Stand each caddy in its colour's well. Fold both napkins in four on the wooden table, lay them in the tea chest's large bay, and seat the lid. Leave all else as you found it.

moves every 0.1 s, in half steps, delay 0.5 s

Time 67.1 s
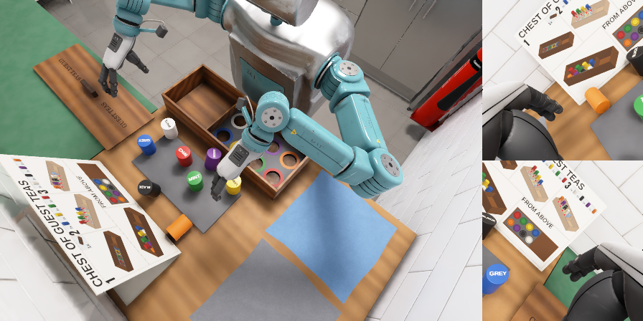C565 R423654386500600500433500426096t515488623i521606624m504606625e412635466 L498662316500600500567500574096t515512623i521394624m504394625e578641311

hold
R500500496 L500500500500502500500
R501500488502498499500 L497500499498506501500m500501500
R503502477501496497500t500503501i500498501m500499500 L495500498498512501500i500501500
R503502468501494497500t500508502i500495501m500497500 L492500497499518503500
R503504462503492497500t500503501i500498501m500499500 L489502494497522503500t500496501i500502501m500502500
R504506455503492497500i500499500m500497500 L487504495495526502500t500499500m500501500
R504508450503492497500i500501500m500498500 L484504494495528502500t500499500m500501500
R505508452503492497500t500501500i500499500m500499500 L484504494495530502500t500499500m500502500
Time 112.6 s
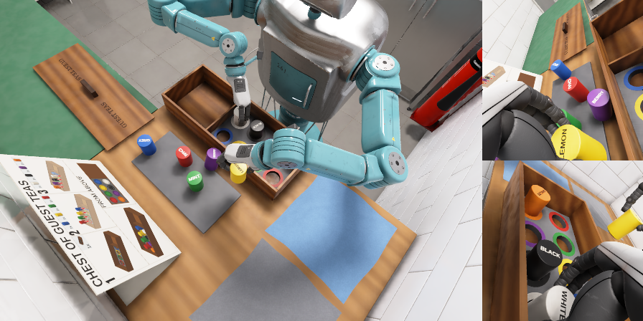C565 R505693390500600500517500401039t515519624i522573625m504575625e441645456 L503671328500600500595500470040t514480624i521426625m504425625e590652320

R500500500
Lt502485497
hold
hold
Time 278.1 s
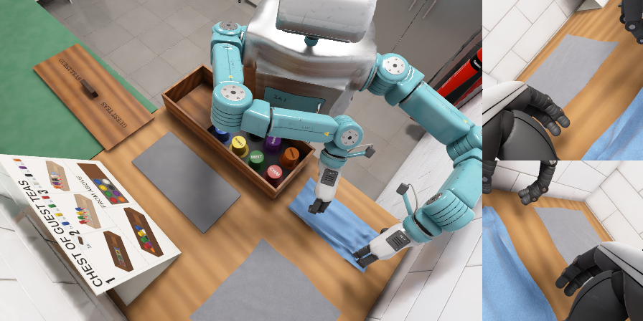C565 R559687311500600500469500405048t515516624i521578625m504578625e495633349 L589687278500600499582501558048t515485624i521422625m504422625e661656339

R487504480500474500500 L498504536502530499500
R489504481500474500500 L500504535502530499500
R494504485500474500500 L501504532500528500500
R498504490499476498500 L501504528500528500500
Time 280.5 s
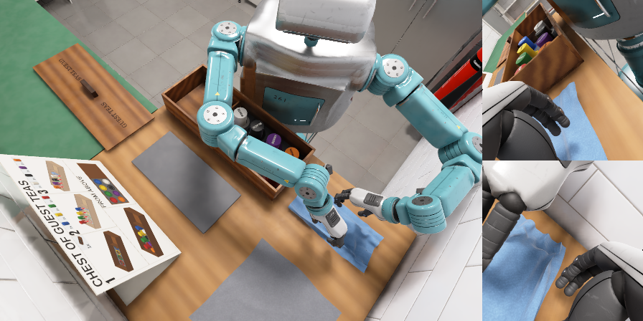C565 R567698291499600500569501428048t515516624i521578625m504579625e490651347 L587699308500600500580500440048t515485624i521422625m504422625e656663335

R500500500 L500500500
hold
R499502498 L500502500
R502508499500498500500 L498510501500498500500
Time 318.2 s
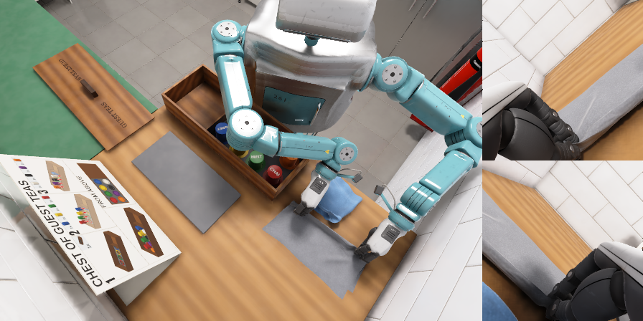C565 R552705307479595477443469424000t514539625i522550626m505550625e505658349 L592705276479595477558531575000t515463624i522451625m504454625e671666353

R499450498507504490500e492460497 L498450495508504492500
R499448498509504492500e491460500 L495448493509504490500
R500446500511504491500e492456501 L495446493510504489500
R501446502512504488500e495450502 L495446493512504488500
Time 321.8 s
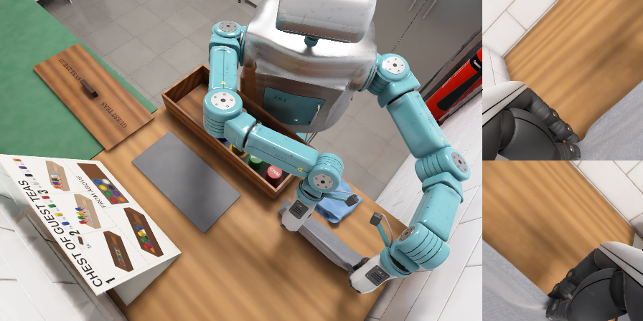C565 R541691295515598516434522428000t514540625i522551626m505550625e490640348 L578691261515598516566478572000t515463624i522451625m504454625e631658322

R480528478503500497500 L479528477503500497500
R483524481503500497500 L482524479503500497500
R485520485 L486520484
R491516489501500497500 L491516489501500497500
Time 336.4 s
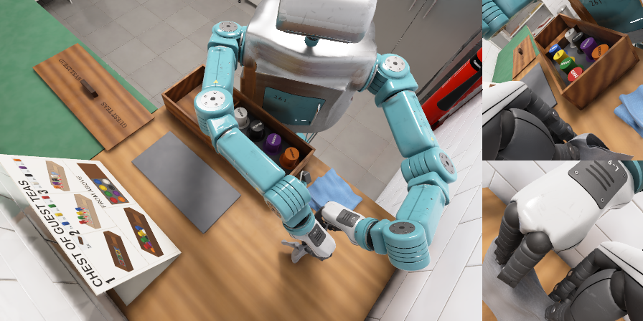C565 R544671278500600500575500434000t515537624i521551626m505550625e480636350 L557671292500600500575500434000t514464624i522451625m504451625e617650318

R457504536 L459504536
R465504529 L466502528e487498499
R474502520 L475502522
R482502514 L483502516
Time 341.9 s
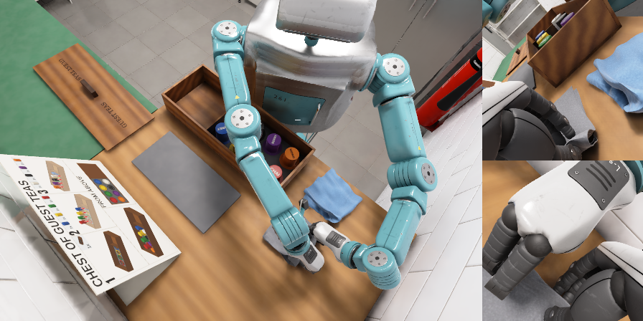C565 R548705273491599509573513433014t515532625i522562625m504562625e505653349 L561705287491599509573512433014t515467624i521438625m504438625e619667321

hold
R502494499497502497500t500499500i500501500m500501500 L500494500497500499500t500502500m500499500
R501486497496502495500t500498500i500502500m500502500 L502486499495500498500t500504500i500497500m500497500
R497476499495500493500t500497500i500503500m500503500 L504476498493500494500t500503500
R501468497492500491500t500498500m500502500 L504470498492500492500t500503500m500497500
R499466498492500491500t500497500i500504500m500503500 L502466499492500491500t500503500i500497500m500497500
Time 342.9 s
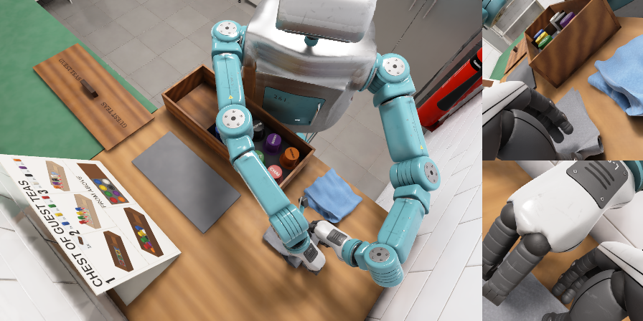C565 R549700273495600504574506433025t515527625i521567626m504567625e497652348 L561700286495600504574506433026t515474624i521433625m504433625e620665321

L500498500
hold
hold
R503508497500502500500t501501500i500499500m500499500 L505506496500502500500t500499500
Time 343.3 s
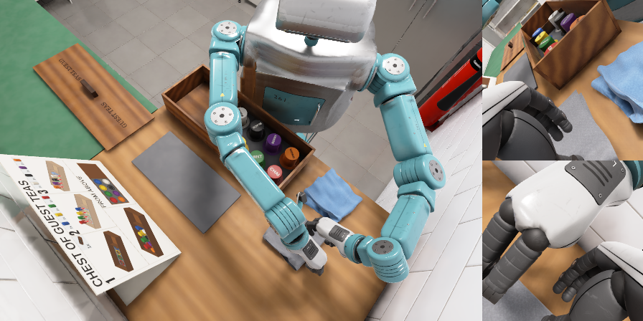C565 R548695272500600500574500432031t515524625i521570626m504570625e492650348 L562695286499600500574501433031t515476624i521430625m504430625e621661320

R507516495500506500500t501502500 L508516492500506500500i500502500m500502500
R508526494500506500500i500498500m500498500 L510528489500508500500t501494499i500503499
R508532494500506500500t500501500 L510534489500508500500t500499500i500501500
R505538496 L506538493t501494499i500503499m500502499
R502538499 L501538497t500502501i500499501m500500501
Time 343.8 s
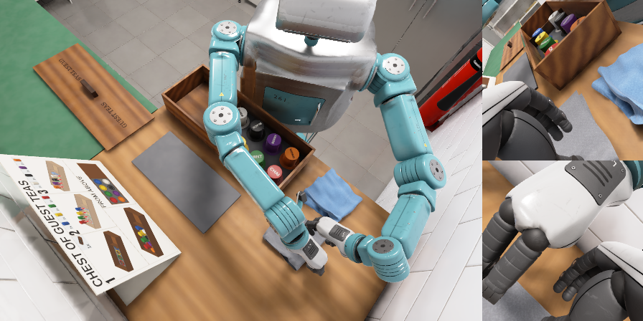C565 R549695272500600500574500432032t515524625i521570626m504570625e492650348 L562695286500600500574500433031t515476624i521430625m504430625e620661320

R500530500 L500532500m500499500
R500520500 L500520500
R500508500 L500510500
hold
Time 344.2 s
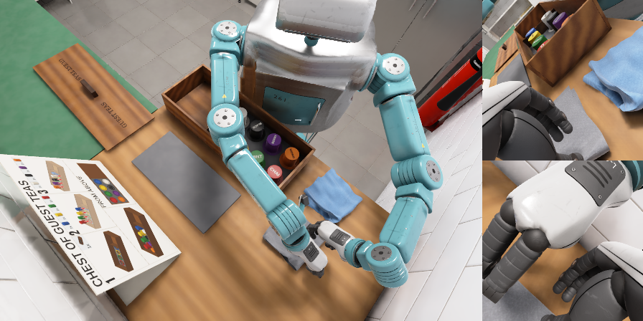C565 R550701271500600500571500429028t515525625i521569626m504568625e495653348 L564701284500600500570501429026t515473624i521432625m504432625e619663320

hold
Lm500501500
hold
R500502500 L500502500
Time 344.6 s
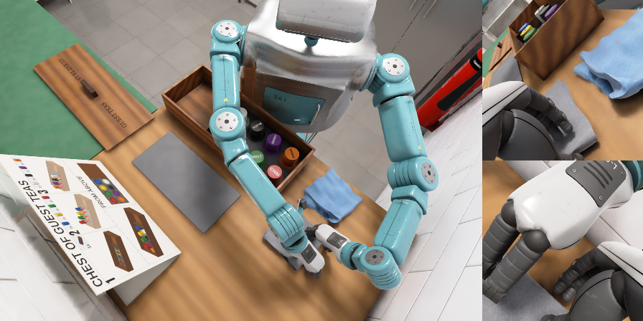C565 R550706271500600500570500429028t515525625i521568626m504568625e495656348 L564706284500600500570500429028t515474625i521431626m504431625e618666320

R500504500 L500504500
R500506500 L500506500
R500506500 L500504500
R500504500 L500504500
R500504500t500503500i500497500m500497500 L500504500t500496500i500504500m500502501
Rt500505500i500494500m500495500 L500504500t500494500i500506500m500505501
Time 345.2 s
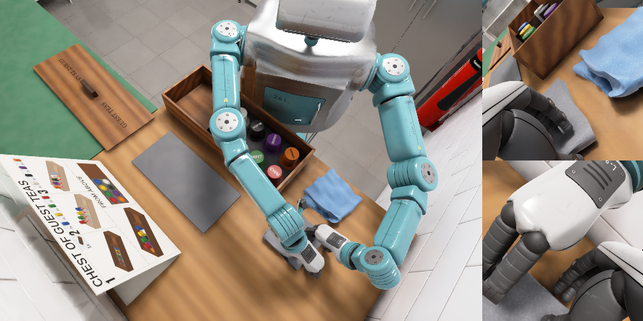C565 R550707271500600500570500429028t515525625i521568626m504568625e495656348 L564707284500600500570500429028t515475625i521431626m504432625e618666321

Rt500505500m500495500 Lt500494500i500506500m500505500
Rt500505500i500494500m500495500 Lt500495500i500507500m500506500
Rt500505500i500494500m500495500 Lt500495500i500507500m500506500
R502504499t500505500i500494500m500495500 Lt500495500i500507500m500506500
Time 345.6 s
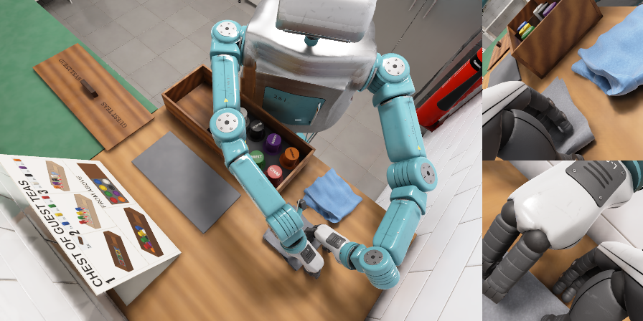C565 R550707271500600500570500429028t515526624i521568626m504568625e495656348 L564708284500600500570500429028t515475625i521432626m504432625e618666321

Rt500506500i500494500m500495500 L502506499t500494499i500508499m500506499
Rt500506500i500494500m500495500 Lt500494499i500508499m500506499
Rt500506500i500493500m500494500 Lt500494499i500508499m500506499
Rt500507499i500493499m500494500 Li500502499m500505500
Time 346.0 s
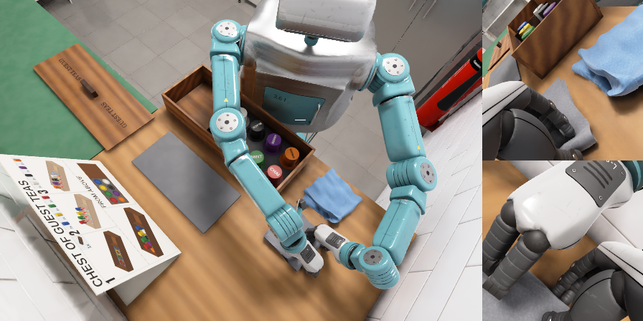C565 R550707271500600500570500429017t515530625i521561626m504562625e495656348 L564708284499600500570501429014t515468625i521438626m504438626e618666321

Rt500508499i500492498m500494499 L503504497499500498500t500494500m500505500
Rt500509499i500495498m500494499 Lt501499500i499500499m500505500
Rt501511497i499492497m500497498 L502506499t501497499i499503499m500502499
Rt503526489i498482492m501492495 Lt502482494i499513496m501506497
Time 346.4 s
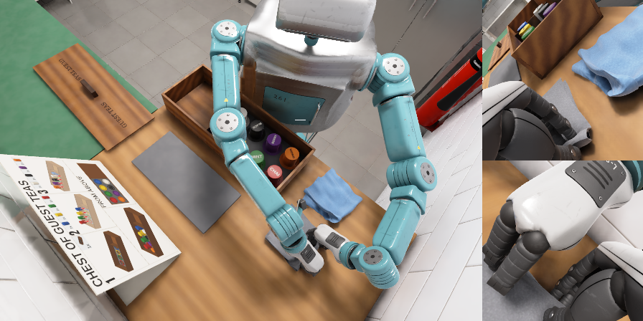C565 R550707271500600500570500429006t515535625i521555626m504556626e495656348 L564708284499600500570501429004t515464625i522445626m504445625e618666321

Rt505539480i497474487m501487493 Lt504467485i498521491m501510494
Rt506543476i497471484m501486493 Lt506459477i497526486m501514492
L502504499
hold
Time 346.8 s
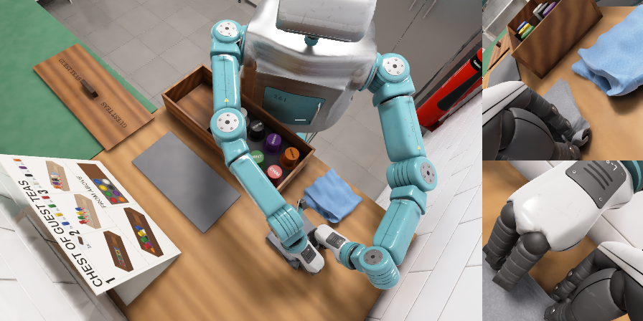C565 R550707271500600500570500429000t515537626i521552626m504551626e495656348 L564708284500600500570500429001t515464625i521445626m504449626e618666321

Rm501489493
L502506499t506459477i497526486m500515492
hold
hold
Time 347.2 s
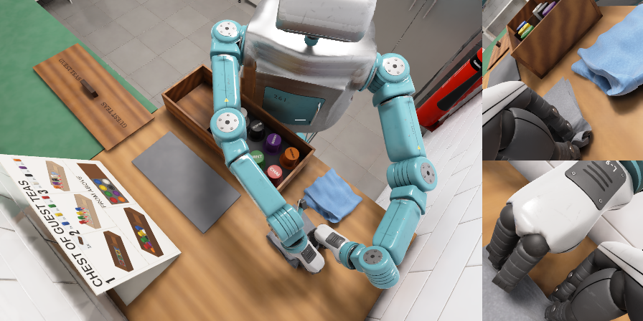C565 R551707271500600500571500429000t515538625i521550626m504548625e495656348 L564708284500600500570500429000t515462625i522448625m505449626e618666321

Li497527486
Lt506458477
hold
Lm501515491
hold
R497504499 L502504499
R497498499 L500498500
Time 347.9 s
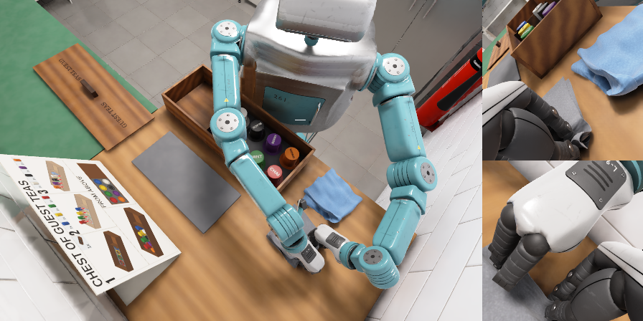C565 R551707271500600500571500429000t515538625i521550626m505548624e495656348 L564708284500600500570500429000t514462625i521449626m504449626e618666321

R496490500 L500490500
R496478500 L500478500i497527485
R495468502 L499468503
R493462503501502502500 L497462503
R492458506 L496458506
R489458509 L491458510
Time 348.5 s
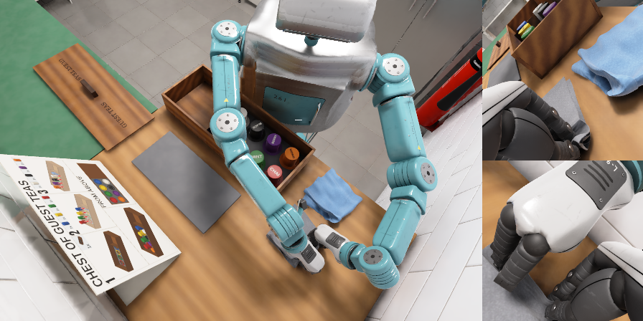C565 R550707271500600500571500429000t515539625i521550626m505548624e495656348 L564707284500600500570500429000t514462625i521449626m504450626e618666320

R485458511 L488458512
R482460514 L485458515
R479460518 L484460518
R481466517 L484466518
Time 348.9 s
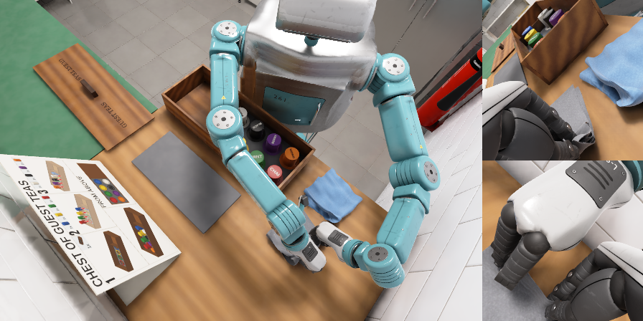C565 R549699272499600500570500429000t515539625i521550626m505548624e492652348 L563699285500600500570500429000t514462625i521449626m504449626e618663320

R482472514 L485474515
R487482510 L488482512
R490488507 L493488510
R493494505 L496494506
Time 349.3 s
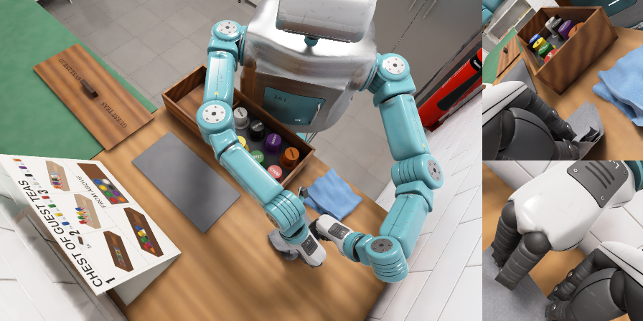C565 R546690275499600500570500429000t515539625i521550626m505548624e485648348 L560690288500600500570500429000t514462625i521449626m504449626e618660319

R496498502
hold
hold
R496492502e495488502 L499492503
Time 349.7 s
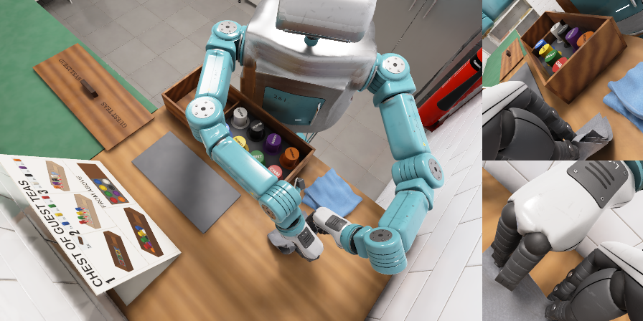C565 R544686278500600500570500428000t515539625i521550626m505548624e481645349 L557686291500600500570500429000t514462625i521449626m504449626e617659319

R493482505 L496482506500498500500
R489470509500498500500 L491468510
R486460513 L488458512e497476497
R485450515499498498500 L486450517502498499500e495470498
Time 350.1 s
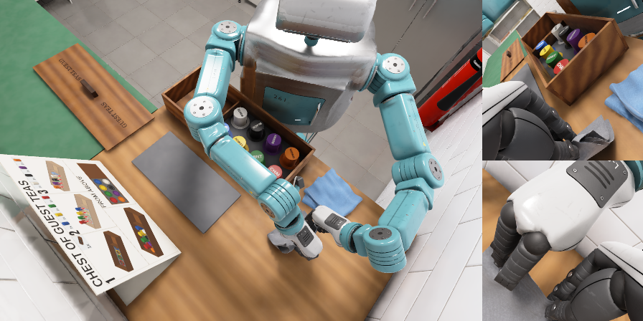C565 R543685278500600500570501429000t515539625i521550626m505548624e480645349 L557685291500600500570500429000t514462625i521449626m504449626e617659319

R484444518499496498500 L485444520502496499500
R484440518500494500500 L484440522500494500500
R486440517500494500500 L484438522500494500500
R488438516500492500500 L484438522500492500500e500458500
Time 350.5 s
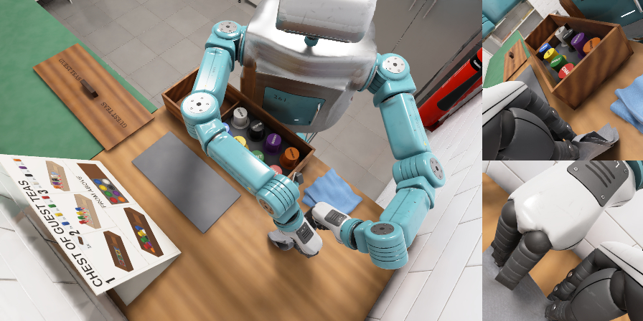C565 R542679280500600500571500429000t515539625i521550626m505548624e477641349 L555679293500600500571500429000t514462625i521449626m504449626e617656319

R488438518500490500500 L484438524500490500500e505454502
R488440523502490499500 L486442528500488500500e505464502
R487448525501488502500 L483450531501488502500
R486458528501488502500 L484462533501488502500
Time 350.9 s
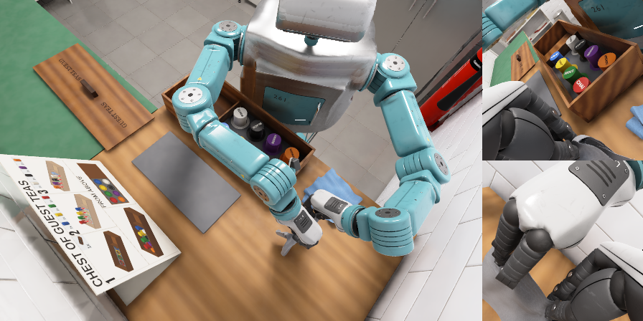C565 R539667284500600500573499431000t515539625i521550626m505548624e474636351 L552667297500600500573500432000t514462625i521449626m504449626e615650318

R489470529500488500500 L487472534500490500500
R492480526500492500500 L491482528502492499500
R491488519500494500500 L492490521502494499500
R496494511 L496496511
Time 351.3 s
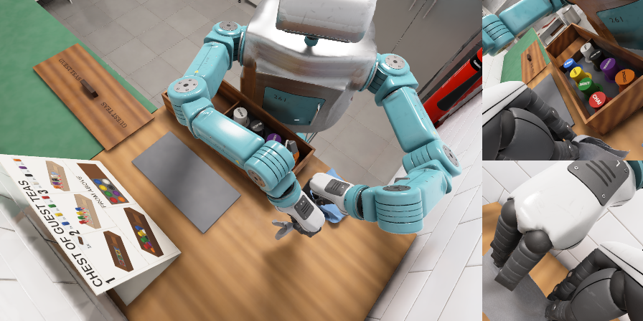C565 R536655288500600500578500437000t515539625i521550626m505548624e472631353 L549655303500600500578500438000t514462625i521449626m504449626e615642319

L500498504
hold
hold
hold
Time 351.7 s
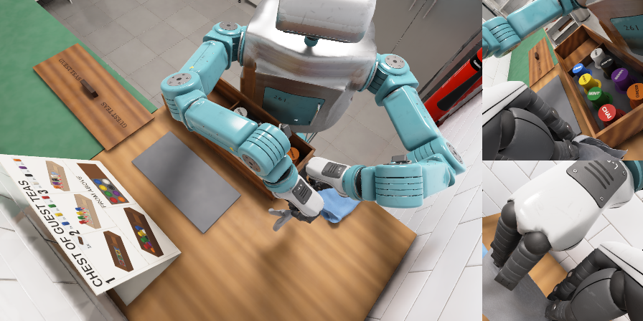C565 R535650294500600500582500442000t515539625i521550626m505548624e469629354 L546650309501600500582500443000t514462625i521449626m504449626e616640319

B498500494
B493499482
B486498467
B480497454
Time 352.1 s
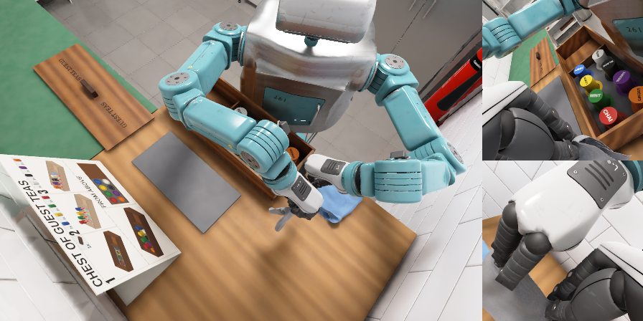C565 R535650294500600500582500443000t515539625i521550626m505548624e468629354 L546650309501600500582500443000t514462625i521449626m504449626e616640319

B476497443
B474497435
B472497431
B472497430
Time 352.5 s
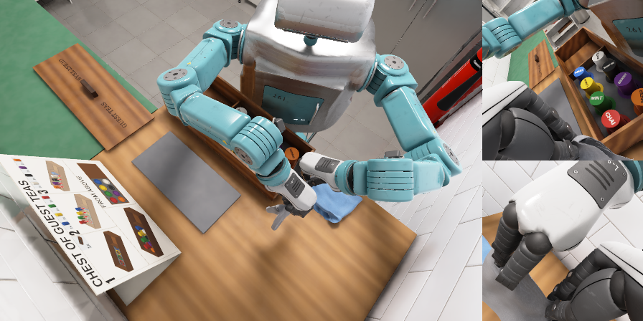C565 R528650298500600500579500438000t515539625i521550626m505548624e465629362 L540650313500600501579500439000t514462625i521449626m504449626e610640319

B473497433
B475497439
R499502498 B478498447
Re501490502 B483498458
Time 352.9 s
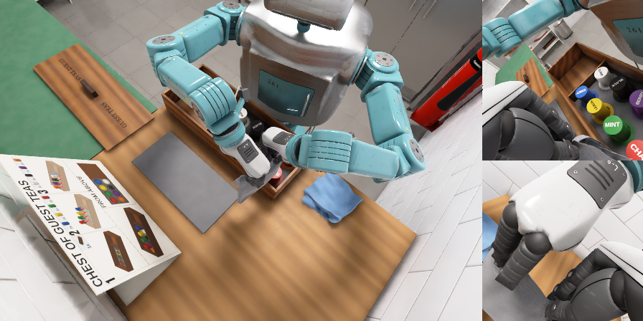C565 R503650319500600500565500424000t516539625i521550626m505548624e454629393 L518650330501600500566500425000t514462625i521449626m504449626e588640322

L501502497501500502500 B489499472
B495499487
hold
hold
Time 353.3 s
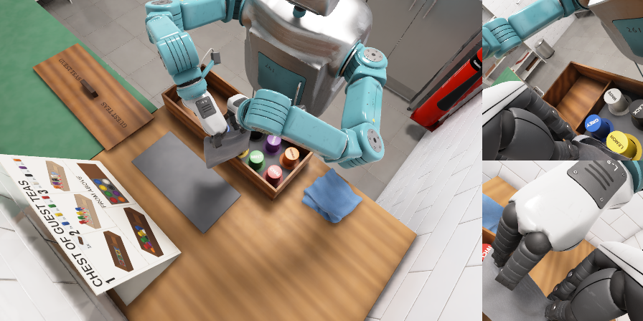C565 R484650343500600500549499413000t516539625i522550626m505548624e450629426 L500650352501600500550500413000t514462625i521449626m504449626e568640330

hold
hold
hold
R500500500 L500500500
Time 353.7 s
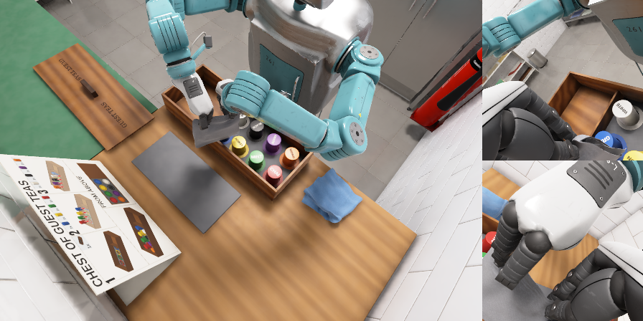C565 R479650350500600500544500410000t516539625i522550626m505548624e450628435 L496650358500600500545500411000t514462625i521449626m504449626e563640333

hold
hold
hold
hold
